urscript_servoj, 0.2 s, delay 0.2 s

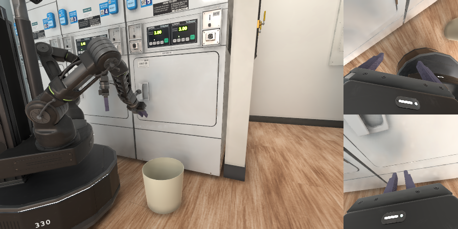R joints 13 42 49 125 57 -25 -99, 501 137 444, 50 58 -65, 76 -65 0, 23. L joints 8 -28 -5 141 -24 65 -2, 265 311 486, 0 0 -100, 0 -100 0, 110. Torso joints 38. Camera 280 -940 685, 36 91 -22, 93 -38 -2
servoj([0.2284, 0.7276, 0.8486, 2.1770, 0.9980, -0.4353, -1.7358]) # right
rq_move(201) # right
servoj([0.1372, -0.4871, -0.0786, 2.4571, -0.4200, 1.1324, -0.0345]) # left
rq_move(0) # left
set_torso([0.038])

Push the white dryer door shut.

servoj([0.3557, 0.6022, 0.9112, 2.3056, 0.9576, -0.3805, -1.6772]) # right
rq_move(92) # right
servoj([0.1374, -0.4868, -0.0781, 2.4581, -0.4212, 1.1306, -0.0334]) # left
